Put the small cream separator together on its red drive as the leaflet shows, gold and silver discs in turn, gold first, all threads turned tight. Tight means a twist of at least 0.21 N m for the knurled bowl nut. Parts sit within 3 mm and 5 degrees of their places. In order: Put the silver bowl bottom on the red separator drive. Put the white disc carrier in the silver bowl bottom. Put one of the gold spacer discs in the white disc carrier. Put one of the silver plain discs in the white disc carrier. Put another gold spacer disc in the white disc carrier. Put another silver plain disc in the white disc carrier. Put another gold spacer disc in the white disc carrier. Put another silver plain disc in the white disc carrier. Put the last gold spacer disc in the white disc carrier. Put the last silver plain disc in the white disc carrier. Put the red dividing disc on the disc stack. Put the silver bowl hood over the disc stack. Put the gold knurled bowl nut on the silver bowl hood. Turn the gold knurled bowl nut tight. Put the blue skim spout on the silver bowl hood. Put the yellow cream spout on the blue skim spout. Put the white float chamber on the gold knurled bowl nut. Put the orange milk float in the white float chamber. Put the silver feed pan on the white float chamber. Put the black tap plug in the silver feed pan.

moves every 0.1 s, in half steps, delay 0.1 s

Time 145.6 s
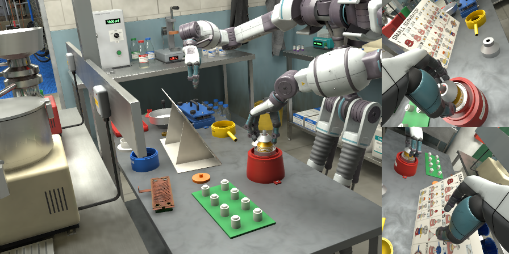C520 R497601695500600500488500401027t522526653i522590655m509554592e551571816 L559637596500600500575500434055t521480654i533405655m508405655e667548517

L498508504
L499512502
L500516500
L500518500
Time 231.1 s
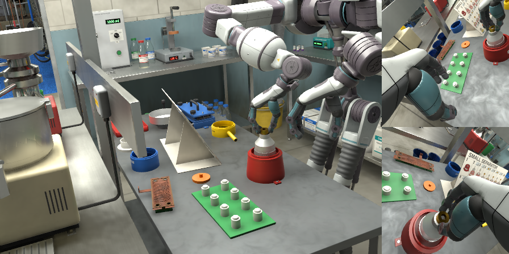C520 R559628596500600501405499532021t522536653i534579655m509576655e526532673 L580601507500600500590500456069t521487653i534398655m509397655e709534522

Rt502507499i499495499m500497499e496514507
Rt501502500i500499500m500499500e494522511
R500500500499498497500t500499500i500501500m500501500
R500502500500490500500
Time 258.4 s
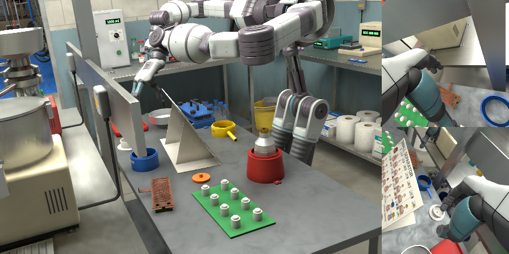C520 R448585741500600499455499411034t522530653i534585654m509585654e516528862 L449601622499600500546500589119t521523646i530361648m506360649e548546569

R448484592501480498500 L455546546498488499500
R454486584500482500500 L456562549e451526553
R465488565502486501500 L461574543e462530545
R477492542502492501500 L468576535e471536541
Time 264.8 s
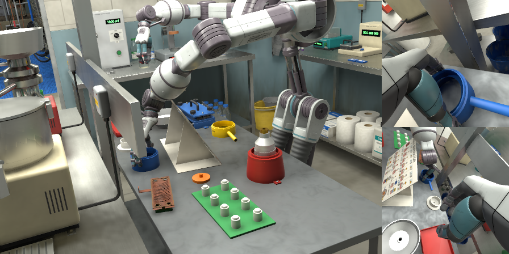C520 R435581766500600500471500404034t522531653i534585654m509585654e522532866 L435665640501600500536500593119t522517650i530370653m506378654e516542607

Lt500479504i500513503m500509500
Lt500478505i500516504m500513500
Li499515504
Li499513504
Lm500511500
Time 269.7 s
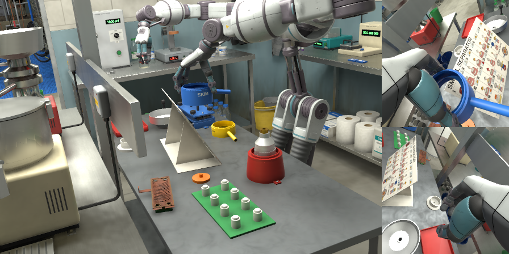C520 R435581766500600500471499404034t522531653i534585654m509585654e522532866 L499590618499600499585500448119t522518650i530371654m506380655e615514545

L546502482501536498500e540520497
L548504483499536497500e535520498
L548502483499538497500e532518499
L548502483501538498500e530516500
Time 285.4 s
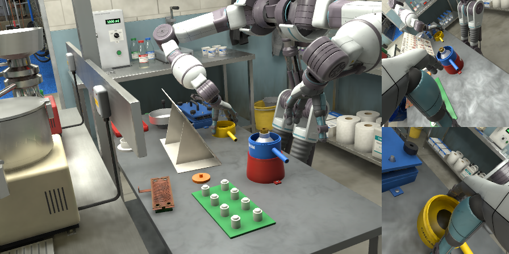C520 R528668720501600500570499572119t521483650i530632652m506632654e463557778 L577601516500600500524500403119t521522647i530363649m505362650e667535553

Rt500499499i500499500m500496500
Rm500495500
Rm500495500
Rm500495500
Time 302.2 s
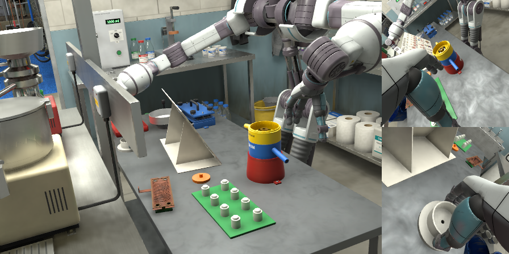C520 R410669698500600500552500414078t521506653i530604654m506604654e473582787 L577601516500600500524500403119t521522647i530363649m505362650e667535553

R500448500
R500418500e491460529
R504404500e490454531
R506396497e493454530
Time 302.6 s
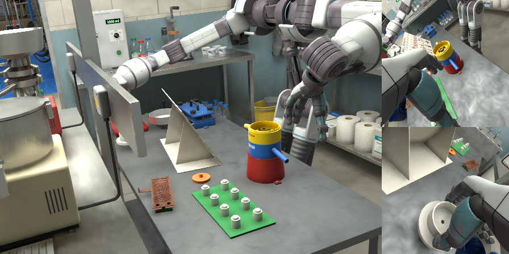C520 R410657698500600500552500414078t521506653i530604654m506604654e472577790 L577601516500600500524500403119t521522647i530363649m505362650e667535553

R511396492e493458526
R518400487e494460524
R522400485e495460522
R529400479e495460518
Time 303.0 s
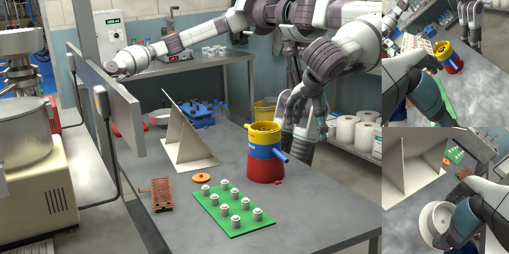C520 R413635696500600500552500414078t521506653i530604654m506604654e470568796 L577601516500600500524500403119t521522647i530363649m505362650e667535553

R536404476e496464516
R546412470e496468512
R554418463e495472509
R560422457e495474504
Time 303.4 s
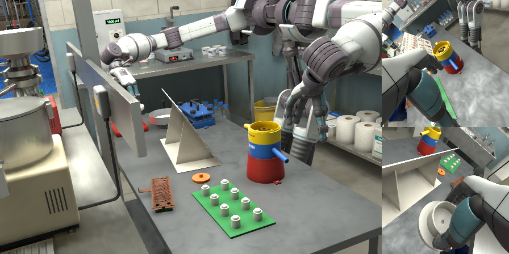C520 R421616691500600500552500414078t521506653i530604654m506604654e469560800 L577601516500600500524500403119t521522647i530363649m505362650e667535553

R566432454e496478500
R573442449e494482494
R580450445e494484490
R586462442t502518500i499489500e492490485
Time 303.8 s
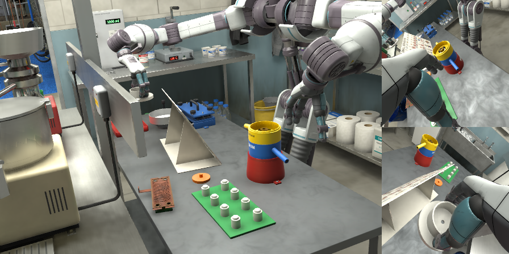C520 R436602680500600500552500414078t521506653i530604654m506604654e468555800 L577601516500600500524500403119t521522647i530363649m505362650e667535553

R587466440e493492480
R590478439e491498475
R591484438e491498470
R591492437e489500465
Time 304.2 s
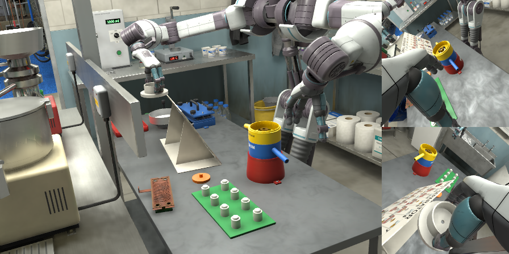C520 R454596668500600500552500414078t522506653i530604655m506604654e466553796 L577601516500600500524500403119t521522647i530363649m505362650e667535553

R591494436e490502460
R591498437e490504456
R591496436e491502450
R592498438e491502445
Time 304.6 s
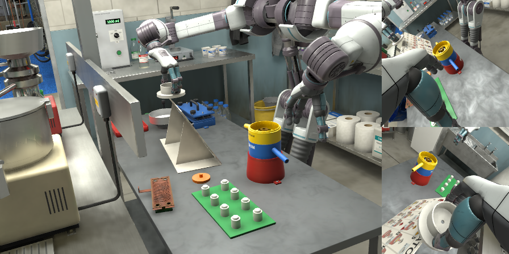C520 R473595654500600500552500414078t522506653i530604655m506604654e464553787 L577601516500600500524500403119t521522647i530363649m505362650e667535553

R592498438e489502440
R591498438e489502435
R591498436e492502430
R591496436e495500425
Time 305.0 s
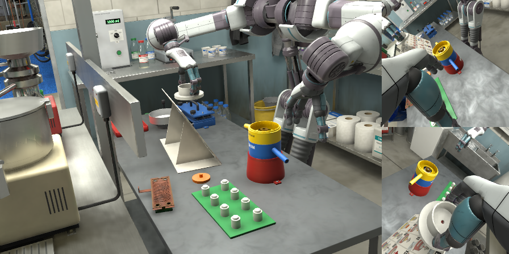C520 R493595641500600500552500414078t522506653i530604655m506604654e462553774 L577601516500600500524500403119t521522647i530363649m505362650e667536553

R593496437e499498422
R593498437e501500419
R593496437e503498415
R592500438e506500413
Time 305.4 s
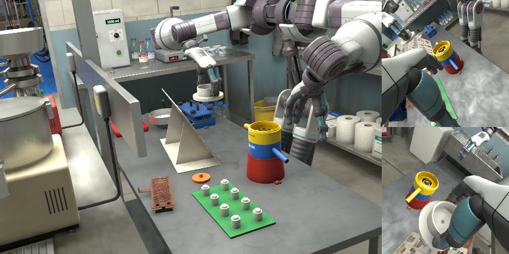C520 R512594627500600500552500414078t522506653i530604655m506604654e461553756 L577601516500600500524500403119t521522647i530363649m505362650e667535553

R591498438e510498410
R591496436
R593496437
R592498438
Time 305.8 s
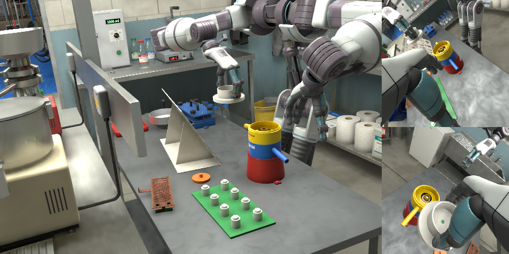C520 R532594614500600500552500415078t522506653i530604655m506604654e463552737 L577601516500600500524500403119t521522647i530363649m505362650e667535553

R590504439
R584518441e532504415
R576534448t500518499i500488499
R559552459497502501500
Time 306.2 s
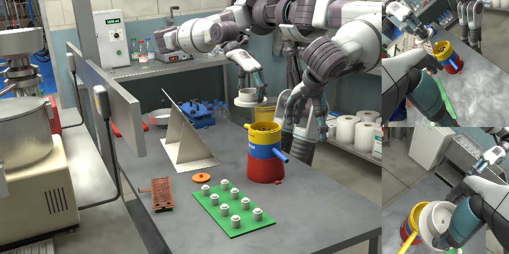C520 R550596601500600501552500415078t522506653i530604655m506604654e469553717 L577601516500600500524500403119t521522647i530363649m505362650e667535553

R543566471
R526562482
R514548491
R503528499
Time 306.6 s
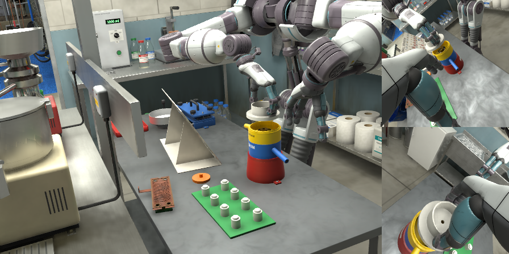C520 R559608595500600500551500414077t522506653i530604655m506604654e475559708 L577601516500600500524500403119t521522647i530363649m505362650e667535553

R500510500
hold
hold
R501514503
R503528506499500497500
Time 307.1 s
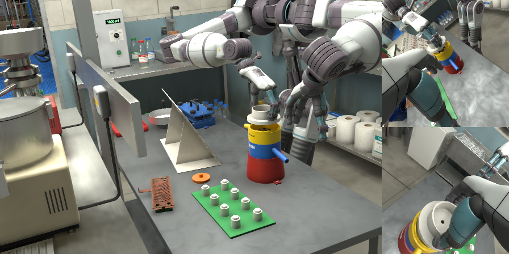C520 R559611595500600499551500414077t522506653i530604655m506604654e476562708 L577601516500600500524500403119t521522647i530363649m505362650e667535553

R503532506
R500526504
R499520502
R500518500e499504502
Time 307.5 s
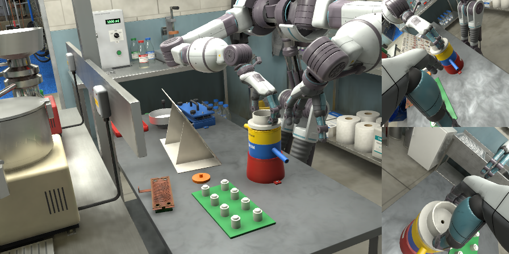C520 R559616596501600499551499414077t522506653i530604655m506604654e476566709 L577601516500600500524500403119t521522647i530363649m505362650e667535553

R501512498
R500504500
hold
hold
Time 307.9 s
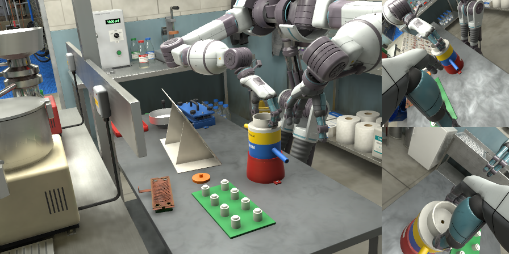C520 R559619596501600499551499414077t522506653i530604655m506604654e476567709 L577601516500600500524500403119t521522647i530363649m505362650e667535553

Rt500517500
Rt500513501i500494501m501496500
Rt500503502i501504502m501504501
Rt500492501i502517501m502514501
Rt501486500i503519500m502516501
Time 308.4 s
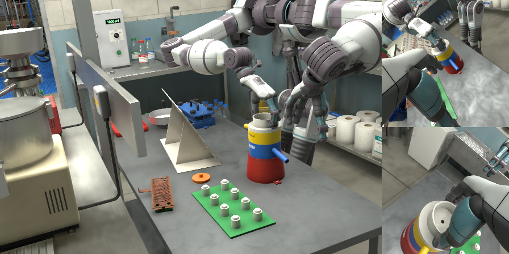C520 R559619596501600499551499414081t521506654i531608656m506607655e476567709 L577601516500600500524500403119t521522647i530363649m505362650e667535553

Ri502514498m502521499
Rt500487497i501508498
Ri501506498m501508499
Ri501503499
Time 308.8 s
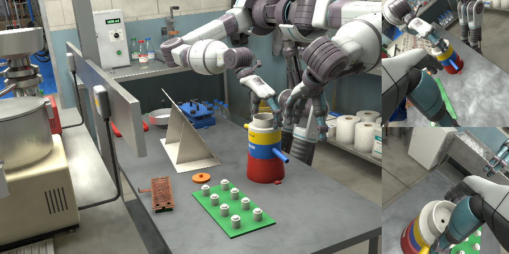C520 R559619596501600499551499414118t522490653i533627654m508629655e476567709 L577601516500600500524500403119t521522647i530363649m505362650e667535553

Ri500502500
hold
Ri500501500
hold
hold
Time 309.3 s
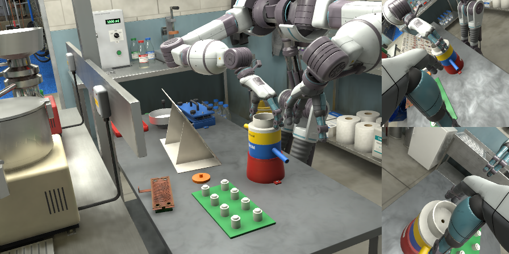C520 R559619596501600499551499414119t522486652i534630654m509630655e476567710 L577601516500600500524500403119t521522647i530363649m505362650e667535553

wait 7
R500496500t500502501
R500476500t500510502i500496501m500496500
R498454499t500513502i500493501m500493500
R491438500t500514501i500491501m500490500
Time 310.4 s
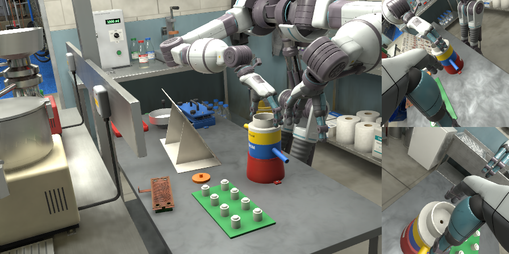C520 R559616596501600499551499414115t521492653i534627654m509628655e476566709 L577601516500600500524500403119t521522647i530363649m505362650e667535553

R484440500500504500500t500511500i500490500m500490500
R473466499500516500500t500509500i500490500m500489500
R466494500500530500500t500509500i500490500m500489500
R456514501500536500500t500510500i500490500m500489500e490504522
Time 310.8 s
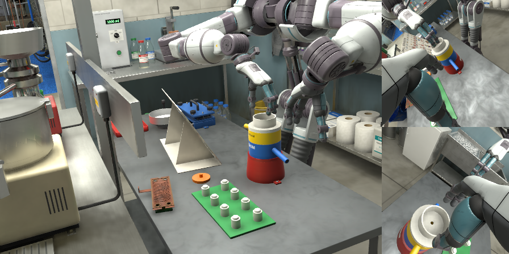C520 R555607596501600499544499410087t522507654i533614655m509614655e474560710 L577601516500600500524500403119t521522647i530363649m505362650e667535553

R448520499500538500500t500510500i500490500m500489500
R445522500500538500500t500509500i500490500m500489500
R445522500500538500500t500508500i500490500m500489500
R445522500501538503500t500508500i500489500m500489500
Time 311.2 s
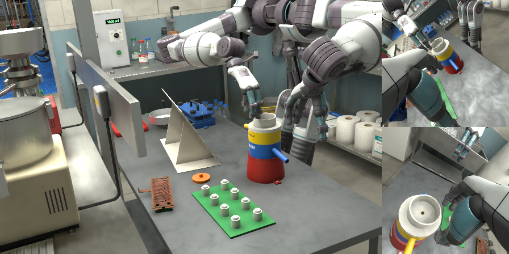C520 R544611596501600499518499402062t522518654i533601655m509600655e472562715 L577601516500600500524500403119t521522647i530363649m505362650e667535553

R445522500501536503500t500508500i500489500m500489500
R445522500499536502500t500509500m500495500
R445522500500538500500t500503500i500494500m500495500e499514515
R445522500502538501500t500504500i500496500m500496500
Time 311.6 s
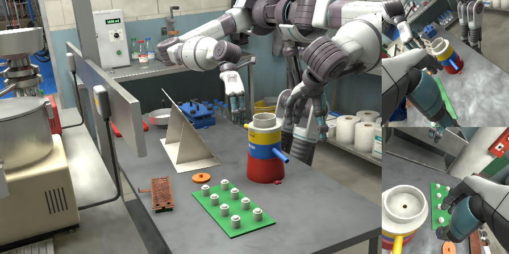C520 R533615596501600499491499400041t522528654i533589655m509589655e472567720 L577601516500600500524500403119t521522647i530363649m505362650e667535553

R444520499501538503500t500502499i500497499m500497499
R445522500499538502500t500509498i500495499m500496499
R445522500499536502500t500501500i500499500m500499500
R447522501502536501500
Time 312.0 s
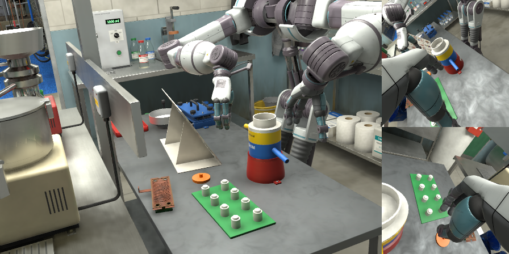C520 R521620596501600499464499407030t522533653i533584654m509585654e472570722 L577601516500600500524500403119t521522647i530363649m505362650e667535553

R448522499502538501500e506512497
R454522498499538502500e508512493
R460520499499538502500
R468520501502536501500
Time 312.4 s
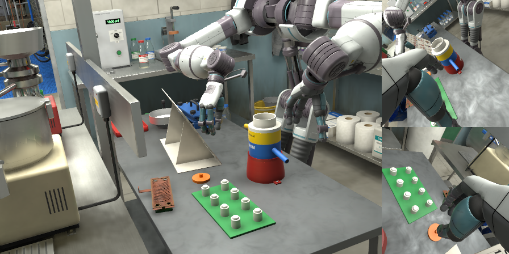C520 R510624596500600499440500420033t521531653i533585655m509585654e474574722 L577601516500600500524500403119t521522647i530363649m505362650e667535553

R470520500502534501500
R464534499501528503500
R457548500501518503500e506518501
R455564499500508500500e503520511
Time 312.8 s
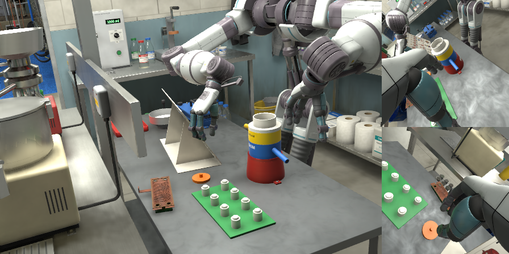C520 R503630596500600500423500436033t521531654i533585655m509585654e476578720 L577601516500600500524500403119t521522647i530363649m505362650e667535553

R459572501e505524516
R472568501e509526514
R484548500499500502500
R496526500
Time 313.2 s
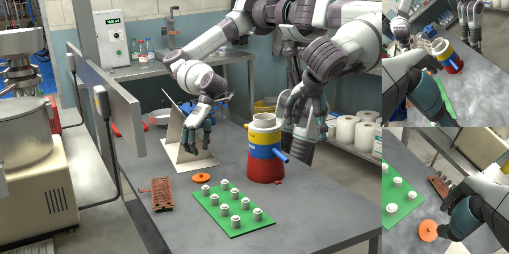C520 R495644596500600500422501438033t521531654i533585655m509585654e477583722 L577601516500600500524500403119t521522647i530363649m505362650e667535553

hold
hold
hold
R499524502
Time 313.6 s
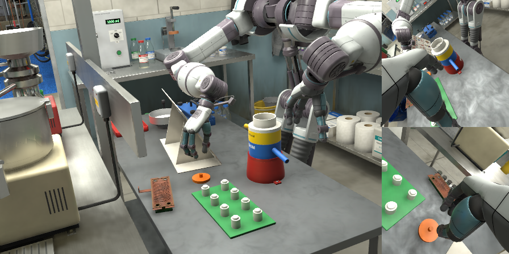C520 R495646596500600500422500438033t521531654i533585655m509585654e478585723 L577601516500600500524500403119t521522647i530363649m505362650e667535553

R499550502
R501572503e514530503
R502574501e515528501
R499568502e515528501
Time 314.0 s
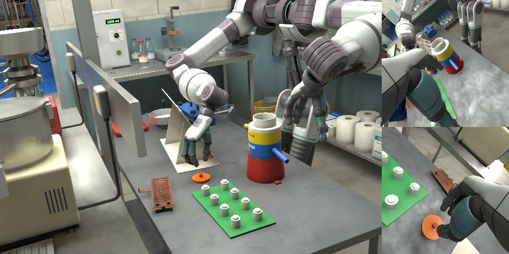C520 R495657597500600500422500438033t521531654i533585655m509585654e480589723 L577601516500600500524500403119t521522647i530363649m505362650e667535553

R500556500e513526500
R500540500e511518501
R500528500e509512500
R500514500
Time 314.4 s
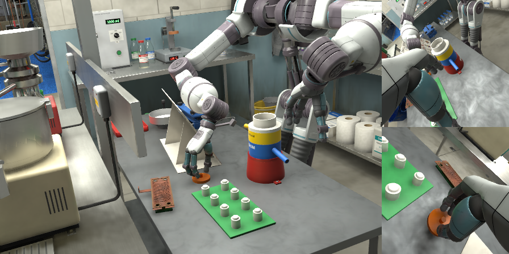C520 R495668597500600500422500438033t521531654i533585655m509585654e483594723 L577601516500600500524500403119t521522647i530363649m505362650e667536553

hold
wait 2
Rt500502500i500498500m500498500
Rt500506500i500495500m500495500
Ri500495500
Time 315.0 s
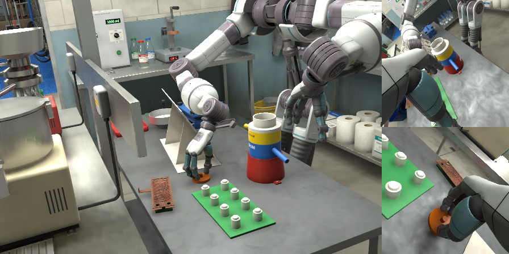C520 R495669597500600500422500438033t521531654i533584655m509585654e484595723 L577601516500600500524500403119t521522647i530363649m505362650e667535553

Rt500505500i500494500m500495500
Rt500505500i500494500m500495500
Rt500505500i500494500m500495500
Rt500505500i500494500m500495500
